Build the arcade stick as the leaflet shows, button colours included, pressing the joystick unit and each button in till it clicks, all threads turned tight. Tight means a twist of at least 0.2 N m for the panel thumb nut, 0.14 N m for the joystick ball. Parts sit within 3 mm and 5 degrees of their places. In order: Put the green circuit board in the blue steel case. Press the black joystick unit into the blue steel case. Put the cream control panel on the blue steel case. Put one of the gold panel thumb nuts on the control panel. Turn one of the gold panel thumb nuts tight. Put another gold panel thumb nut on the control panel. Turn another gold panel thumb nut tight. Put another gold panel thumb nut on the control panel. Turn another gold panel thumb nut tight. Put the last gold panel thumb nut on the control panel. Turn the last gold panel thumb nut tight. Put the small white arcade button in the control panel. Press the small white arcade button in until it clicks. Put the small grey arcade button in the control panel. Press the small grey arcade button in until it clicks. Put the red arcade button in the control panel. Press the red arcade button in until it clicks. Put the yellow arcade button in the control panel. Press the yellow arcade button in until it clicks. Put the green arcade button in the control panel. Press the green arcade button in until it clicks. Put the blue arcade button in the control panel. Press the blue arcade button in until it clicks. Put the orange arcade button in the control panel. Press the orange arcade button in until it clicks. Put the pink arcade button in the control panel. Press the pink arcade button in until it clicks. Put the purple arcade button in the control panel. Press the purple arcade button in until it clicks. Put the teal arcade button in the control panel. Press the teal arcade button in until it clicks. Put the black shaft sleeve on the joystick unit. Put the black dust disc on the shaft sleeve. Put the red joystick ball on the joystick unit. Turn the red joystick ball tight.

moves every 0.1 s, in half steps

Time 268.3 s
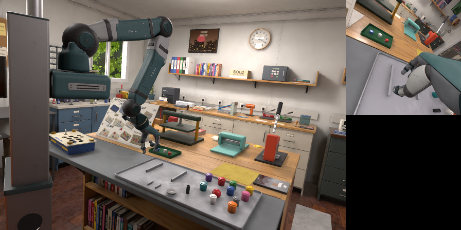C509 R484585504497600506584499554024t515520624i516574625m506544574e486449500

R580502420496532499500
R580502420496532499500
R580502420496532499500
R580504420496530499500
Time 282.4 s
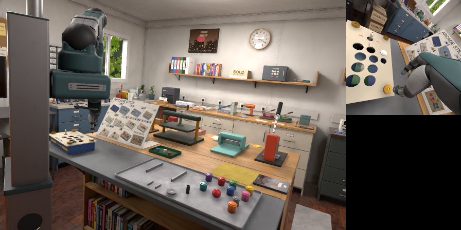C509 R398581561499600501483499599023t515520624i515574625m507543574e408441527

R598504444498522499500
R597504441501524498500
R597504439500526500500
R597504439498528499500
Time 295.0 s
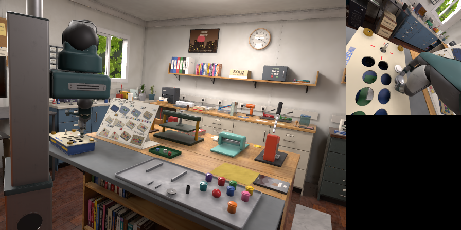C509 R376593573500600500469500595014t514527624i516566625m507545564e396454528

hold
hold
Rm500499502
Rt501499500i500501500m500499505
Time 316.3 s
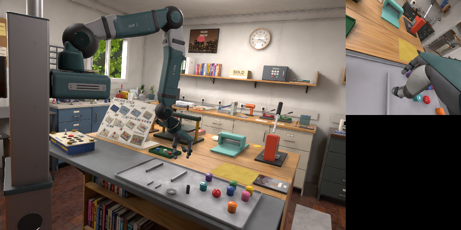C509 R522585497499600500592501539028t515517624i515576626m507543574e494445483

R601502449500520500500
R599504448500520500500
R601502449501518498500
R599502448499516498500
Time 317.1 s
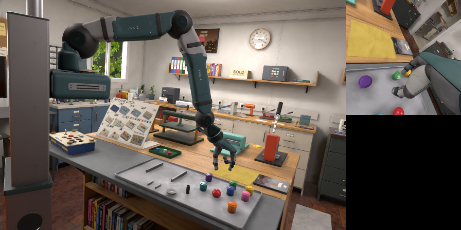C509 R565587476499600500599501515028t515517624i515576626m507543574e503452464

R598502452499510498500
R596504452500510500500
R582514458500508500500
R564526467501506498500
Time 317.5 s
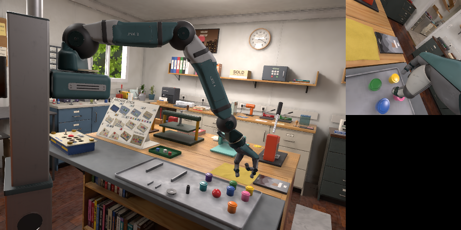C509 R584589467499600500600501508028t515517624i515576626m507543574e506463458

R540536479
R520540489501502498500
R506528495
R501510498
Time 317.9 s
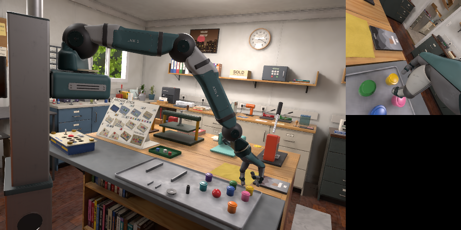C509 R589596465499600500600501507028t515517624i515576626m507543574e507473456

hold
hold
hold
R505510510500498500500
R507518517t500506500i500493499
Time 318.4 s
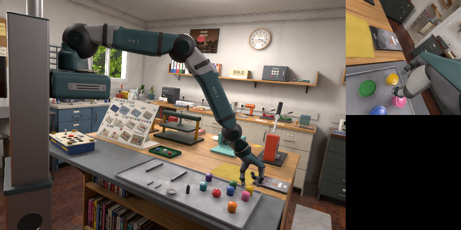C509 R589597466499600500600501507028t515517624i515576626m507543574e507474456

R506524514500498500500
R502526507i500494500
R499518502t499504500i500496500
Rt499504500i500496500
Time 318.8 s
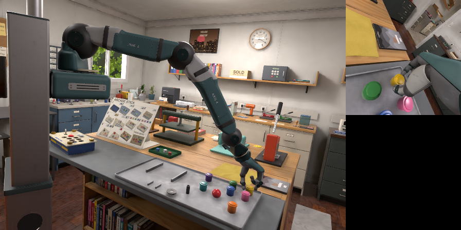C509 R590602468499600500600501508019t515523624i515569625m507543574e507480457

Rt500504500i500495500
Rt501501500i501497500
Rt501505499i501493499m500500498
Rt501509498i502490497m500500497
Rt501510498i501490497m500500497
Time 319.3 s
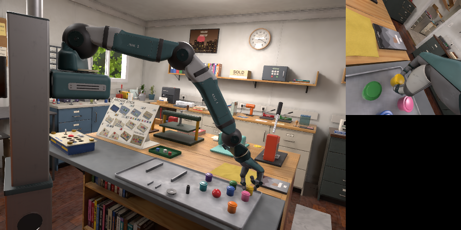C509 R590602468499600500600501508016t515524624i515567626m507543572e507480457

Rt500512497i501489497m500500497
Rm500500497
Rt501512498m500500497
R500496500t501511498m500500497
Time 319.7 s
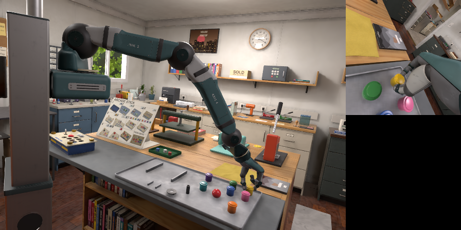C509 R590602468499600500600501508016t515524624i515567625m507544569e507480457

R500478500
R500456500m500500497
R494434505
R483420509500498500500m500500497
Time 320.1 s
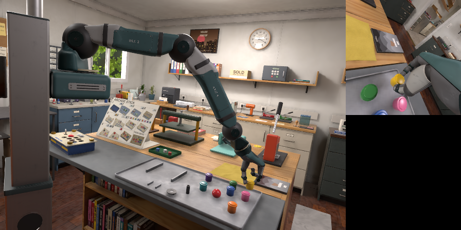C509 R590595468500600500600500508016t515524624i515567625m507544566e507471457

R456428522500494500500
R426448536500492500500
R411472546499490502500m500501499
R403490550499488502500
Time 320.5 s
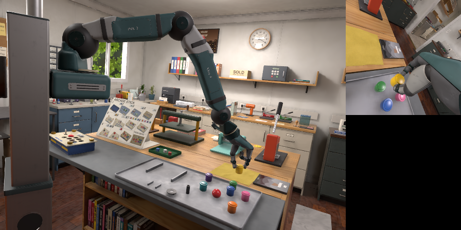C509 R576581475501600500599499514016t515524624i515567625m507544563e503453461

R402498550499488502500
R403498550501488502500
R403498552501486502500
R401498552499486502500
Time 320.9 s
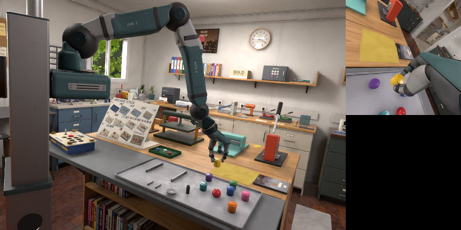C509 R555580485500600500597500523016t515524624i515567625m507545563e499445468

R401498552500484500500
R400498554500482500500
R402498554499482502500
R402498554501482502500
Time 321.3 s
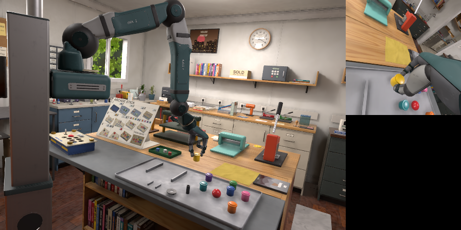C509 R533580495500600500594500535016t515524624i515567625m507545563e495440477

R401498552502480501500
R401498552500478500500
R400498554499476502500
R400498554499476502500
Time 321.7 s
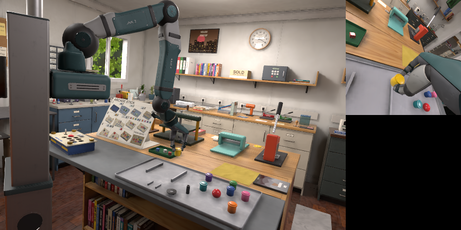C509 R512579506500600500587500550016t515524624i515567625m507545563e489438488

R400496554500474500500
R400496554502472501500
R400498554502472501500
R400498554499470502500
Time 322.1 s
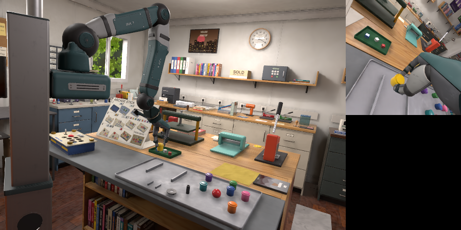C509 R491578516501600500575500566016t515524624i515567625m507545563e479438501

R398498555499468502500
R398496555502468501500
R398496553502466501500
R398498553500466500500
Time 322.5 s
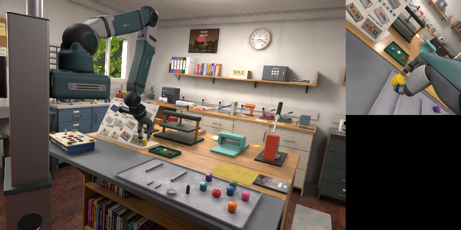C509 R473578526500600500559500581016t515524624i515567625m507545563e465438513

R398498553499466502500
R397496553499466502500
R397496553502466501500
R397498553502466501500
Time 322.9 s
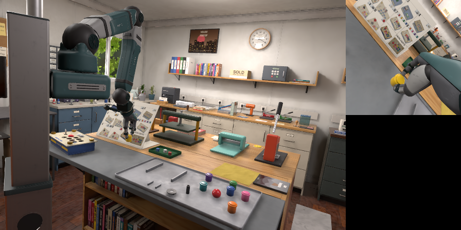C509 R449577537500600500533500594016t515524624i515567625m507545563e448437522

R397498553500466500500
R395496550499468502500
R396496548501470502500
R394496546502470501500
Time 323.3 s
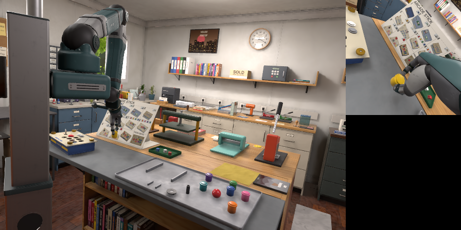C509 R431577546500600500513500599016t515524624i515567625m507545563e430436525

R393496545500470500500
R391496543499472502500
R392496539501474502500
R391496536502474501500
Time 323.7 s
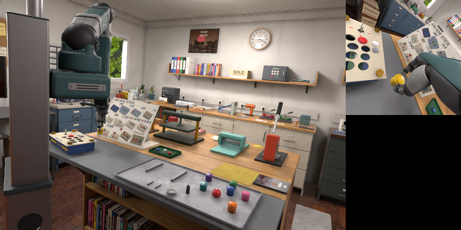C509 R406576556500600500488500599016t515524624i515567625m507545563e413435525

R392496534500474500500
R392496532500476500500
R395498529499478502500
R402504527499482502500
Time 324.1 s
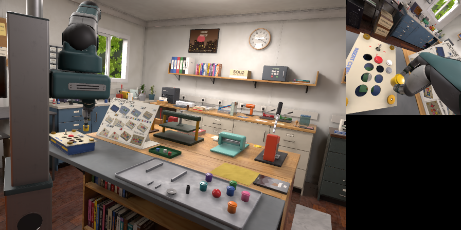C509 R384575564501600500471500596016t515524624i515567625m507545563e400436522

R422516523501486502500
R443528514502490501500
R467538507502494501500
R484540504
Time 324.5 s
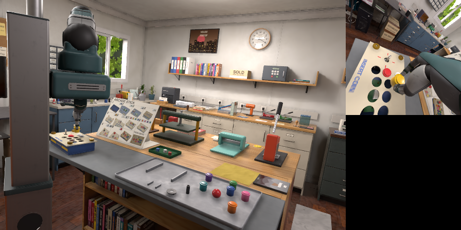C509 R371581567500600500463500593016t515524624i515567625m507545563e393443523

R494526500500500500500
R498508499
hold
hold
hold
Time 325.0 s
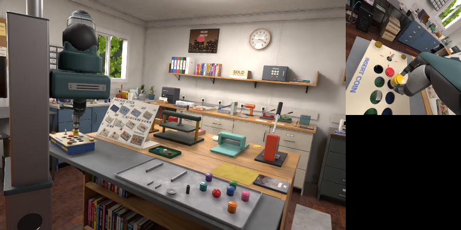C509 R370584567500600500463500593016t515524624i515567625m507545563e392446524

R501506498
R501512498
R501514498
R500516500500500500500
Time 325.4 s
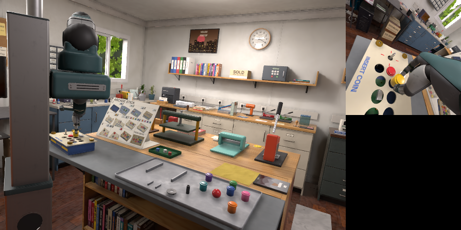C509 R370586567500600500463500593016t515524624i515567625m507545563e392448525

R500516500
R500512500
R501508498
hold
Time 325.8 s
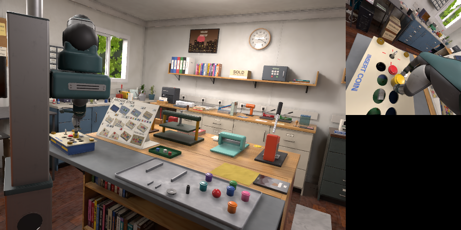C509 R370589567500600500463500593016t515524624i515567625m507545563e391450526

R500500500
hold
R500500500t502515496i502486496
R500506500t503527491i504475491m500500502
R500514500t505539483i507463483m500500501
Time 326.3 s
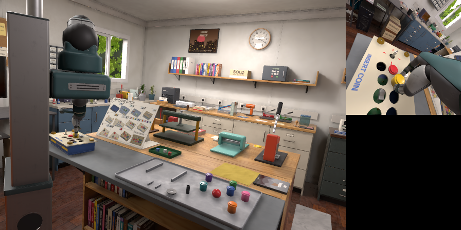C509 R370590567500600500463500593016t515525624i515567625m507545563e391451526

R500516500
R500514500t503530489i505471488
R500508500t501510498i502490498
Rt500498500i498501500
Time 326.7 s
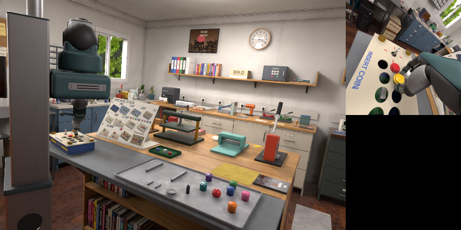C509 R371593567500600500463500593014t514526624i519567626m507544564e391454526

Rt502496500i497503500
Rt501496500i498504500
hold
hold
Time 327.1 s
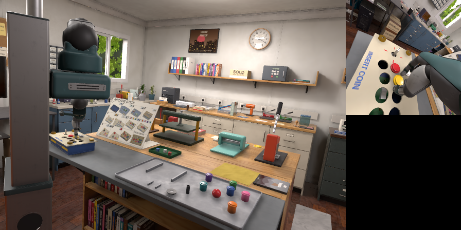C509 R370593567500600500463500593021t515521624i515570626m507544564e391454526

Ri499502499
hold
Rm500500502
R500500500i501501500m500499505
Rm500499507
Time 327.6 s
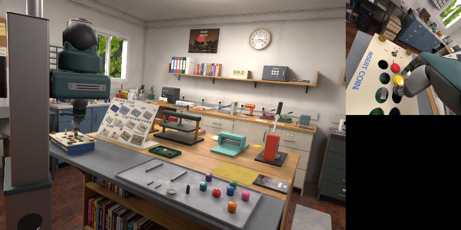C509 R370593567500600500463500593022t515521624i515572625m507544567e391454526

Rm499499507
R500498500m499500505
R500494500t500503500i500497500m500500504
R500490500t501509499i501492499m500500501
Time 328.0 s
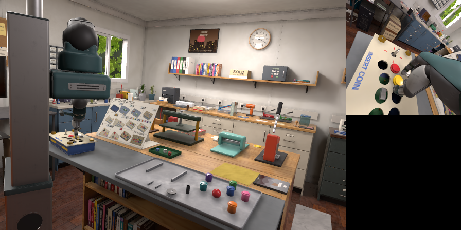C509 R370592567500600500463500593020t515522624i515571625m506543574e391453526

R501486498t500504500i500497500m500500501
R501488498t500505500i500495500
R500492500t500511498i501490498m500500499
R500494500t499502501i499498501m500501500
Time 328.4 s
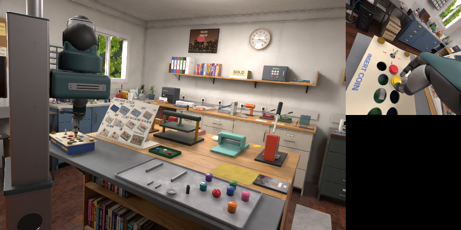C509 R370590567500600500463500593006t516532623i516562624m506543573e391451526

Rt499502501i499499501
R500502500t499500501i499500501
R500506500t501508498i501492498
R500512500t503523492i504478492m500500497
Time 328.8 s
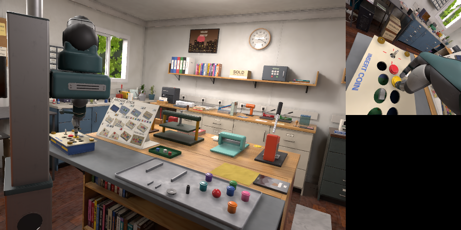C509 R370591567500600500463500593001t515535623i516559624m506544574e391451526

R500516500t501506499i501495499m500499500
R500520500t501510496i501492497m500500498
R502522501t499490503i498509503m500500502
R502524501t499489503
